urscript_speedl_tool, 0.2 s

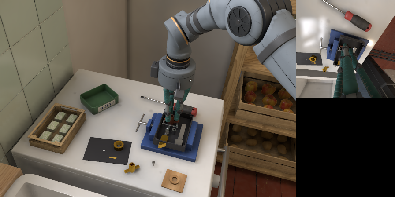R 100 647 662, 1 100 0, 73 -1 68, 16. Camera 714, 3 66 75, 100 -4 0

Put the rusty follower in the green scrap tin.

speedl(in_tool([0.000, 0.000, -0.045, 0.00, 0.00, 0.00]), a=5)
rq_move(239)
